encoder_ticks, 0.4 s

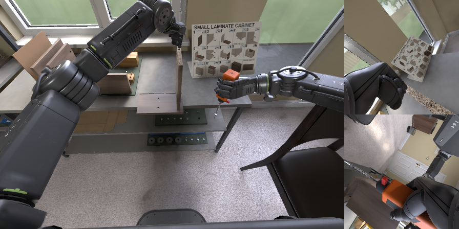R joints 99 69 -115 102 -9 41 3, 532 -194 986, 76 56 -33, -62 78 -9, 25, tips 13 11 105, 17 55 106, 4 43 100, -11 41 96, -23 48 90. L joints 85 6 -63 59 56 -63 19, 694 -51 1060, 18 -10 -98, -85 49 -20, 0, tips 18 -37 68, 14 -40 105, 5 -37 62, -8 -33 55, -19 -32 50. Torso joints 684. Base. Head -2 52. Camera 130 -5 1347, 61 -2 -79, -4 -100 0
3174,2832,740,3206,1940,2515,2080,25,13,11,105,17,55,106,4,43,100,-11,41,96,-23,48,90,3012,2116,1327,2717,2681,1337,2269,0,18,-37,68,14,-40,105,5,-37,62,-8,-33,55,-19,-32,50,684,0,0,2048,2025,2639

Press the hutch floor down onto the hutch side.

3176,2832,739,3206,1938,2516,2083,10,10,34,103,17,40,102,4,32,93,-8,33,91,-21,41,87,2982,2125,1321,2735,2663,1358,2278,0,18,-37,68,14,-41,105,5,-37,63,-9,-33,56,-19,-32,50,684,0,0,2048,2024,2639
